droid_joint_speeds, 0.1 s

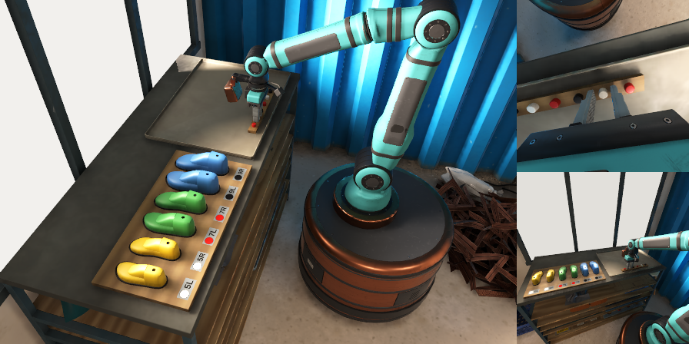R joints -7 -11 127 0 64 3, 507 55 29, 0 1 -100, -6 100 1, 28. Camera 61 1299 1025, 24 -68 -70, -94 -34 1

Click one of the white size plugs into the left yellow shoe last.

[-0.02, 0.00, 0.00, 0.00, 0.01, 0.02, 1.00]
